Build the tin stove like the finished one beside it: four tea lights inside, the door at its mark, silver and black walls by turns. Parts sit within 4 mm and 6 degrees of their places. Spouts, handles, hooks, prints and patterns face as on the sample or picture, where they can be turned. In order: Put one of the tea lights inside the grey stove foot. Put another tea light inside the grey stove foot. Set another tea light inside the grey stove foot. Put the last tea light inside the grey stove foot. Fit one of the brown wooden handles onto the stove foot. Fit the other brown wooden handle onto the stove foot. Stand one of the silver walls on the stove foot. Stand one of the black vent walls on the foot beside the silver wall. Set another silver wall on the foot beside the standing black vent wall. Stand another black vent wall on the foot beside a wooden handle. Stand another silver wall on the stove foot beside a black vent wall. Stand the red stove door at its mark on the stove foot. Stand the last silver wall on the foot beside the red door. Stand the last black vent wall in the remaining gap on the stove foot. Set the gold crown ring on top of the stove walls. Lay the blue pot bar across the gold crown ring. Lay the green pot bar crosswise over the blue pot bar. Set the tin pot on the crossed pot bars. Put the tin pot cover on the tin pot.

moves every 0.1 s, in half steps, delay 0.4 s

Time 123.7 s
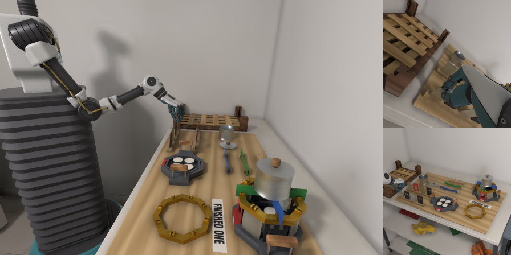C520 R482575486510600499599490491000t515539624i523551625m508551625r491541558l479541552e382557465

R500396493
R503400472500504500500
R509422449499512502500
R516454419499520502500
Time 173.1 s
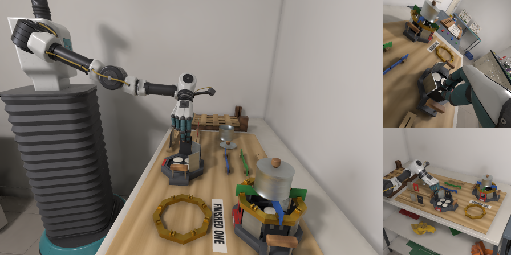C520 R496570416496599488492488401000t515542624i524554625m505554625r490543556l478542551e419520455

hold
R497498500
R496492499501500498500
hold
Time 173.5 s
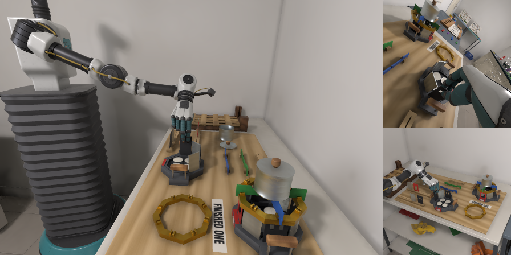C520 R496571417496599488492488401000t514542624i524554625m505554625r490543556l478542551e419519456

hold
hold
R496494502
hold
R496498502
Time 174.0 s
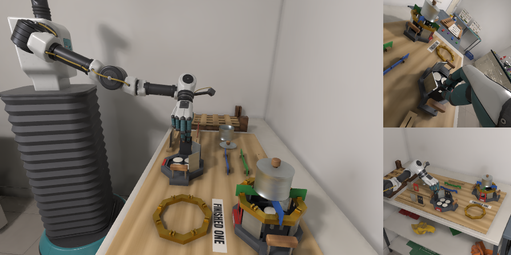C520 R496571417497599488492488401000t514542624i524554625m505554625r490543556l478542551e418521456

R496502505
R495504506
hold
hold
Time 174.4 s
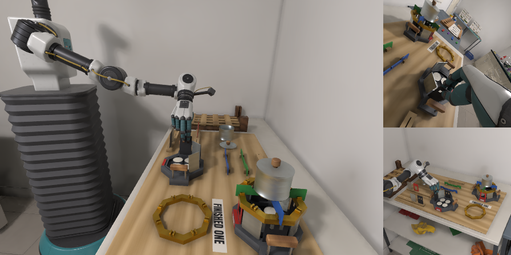C520 R496571417497599488492488401000t514542624i524554625m505554625r490543556l478542551e418521456

R496496502
Rt503517493i498491496m500492496
R496498502
R494504501502500497500
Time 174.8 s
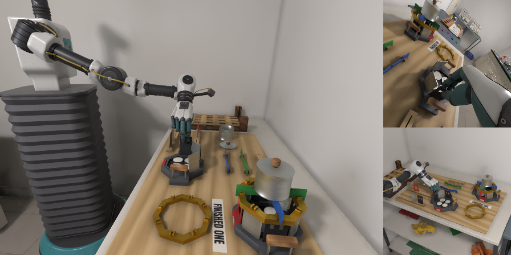C520 R496572417497599488492488401000t514542624i524554625m505554625r490543556l478542551e418521456

R493510500504500495500
R491514496505500494500
R492512497505500494500
R493506500504500495500
hold
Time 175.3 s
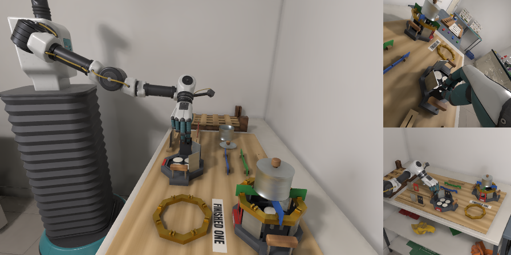C520 R495573417498599489492489401000t515542624i524554625m506554625r490543556l478542551e418522456

hold
hold
Rt501513495i498493497m500494497
Rt500505498i499498499m500498499
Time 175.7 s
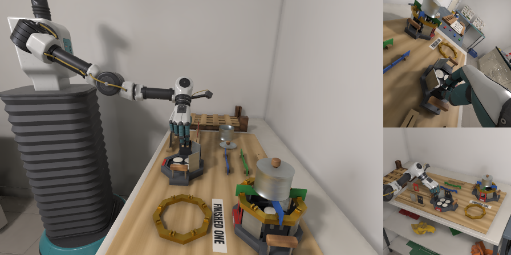C520 R495575417502600492492492401000t515542624i524554625m506554625r490543556l478542551e415526454

Rt500499500i500501500m500501500
Rt500497500i500503500m500503500
Rt500495500i500505500m500505500
R497498500t500490500i500509500m500509500r500498504l500498504
Rt500492500i500506500m500506500r500499503l500499503
Rr500498507l501498505
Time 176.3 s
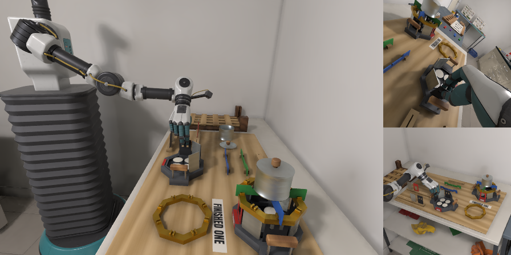C520 R495575417501600492492492401000t515541624i524555625m506555625r490543556l478542551e415527454

Rl500500503
Rm500500501r500500504l500500503
Rt500498501r500500502l500500502
Rr500500502
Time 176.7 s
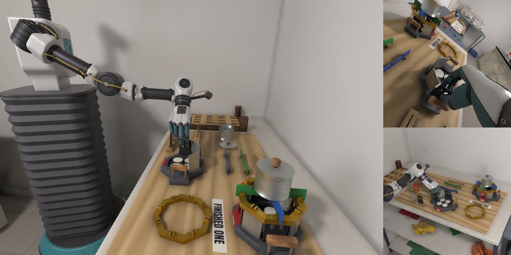C520 R495576417501600492492492401015t515532624i524563625m506563625r490542559l478541554e415527454

R496492502t500498501l501500501
R496474502l501500501
R498456503t501498500r500500501
R499450512500494500500t500499500l500499501
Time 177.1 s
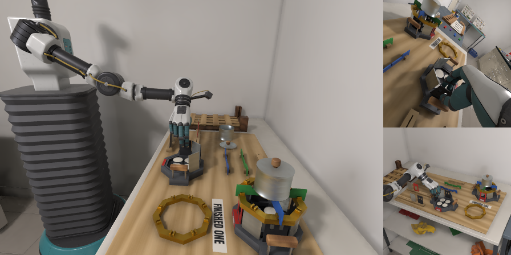C520 R495575416501600492492492401016t515532624i524563625m506563626r490541564l478540558e415527454

R502460524500488500500t500501500
R504478538500476500500
R506488548498468499500
R508496556498462499500
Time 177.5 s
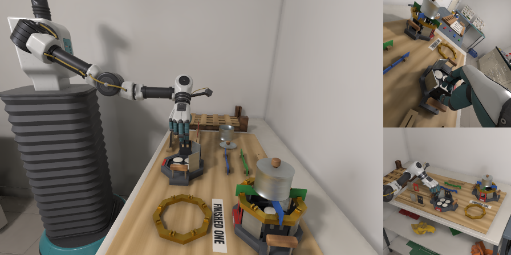C520 R495572417501600492492492401018t515530625i524563625m506563626r490541566l479540559e415527454

R510496560498460499500
R511496561500458500500
R510496560500458500500
R511496561498458499500
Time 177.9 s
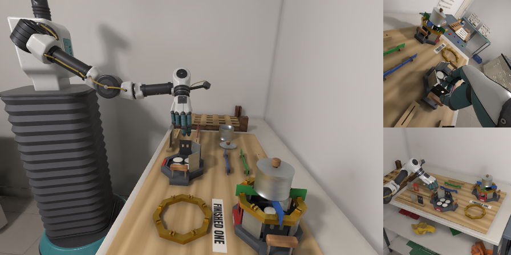C520 R496567423503600492506492400017t515531625i524563625m506563626r490540566l478539559e413530456

R511498561498460499500
R511496561497460500500
R510496560500460500500
R511496561500458500500
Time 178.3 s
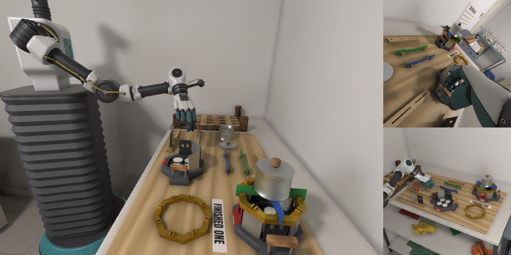C520 R499567434505600493533492406017t515531625i524563625m506563626r490540566l478539559e408536461

R510498560500458500500
R511496561500460500500
R511496561498460499500
R510496563498460499500
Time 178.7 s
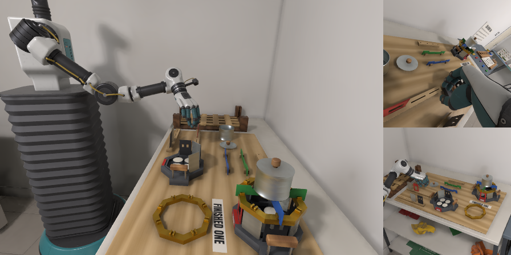C520 R501567446507600493557491418017t515531625i524563625m506563626r490540566l478539559e405539466

R510498560500458500500
R510496560500458500500
R510496560500460500500
R511496561500460500500
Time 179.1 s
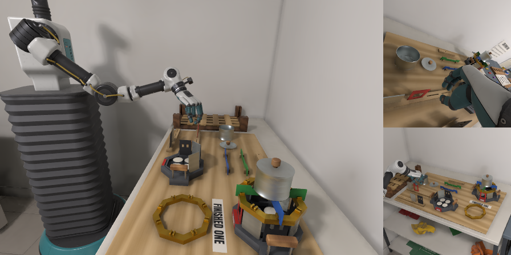C520 R504567458508600495577491437017t515531625i524563625m506563626r490540566l478539559e403540470

R511496561500460500500
R510496550500462500500
R507500540498466499500
R504514531500476500500
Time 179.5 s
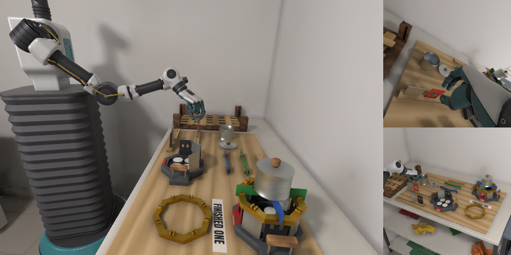C520 R507567469509600496592490461017t515531625i524563625m506563626r490540566l478539559e402540473

R502528527501486498500
R499540517
R497542508
R496528502
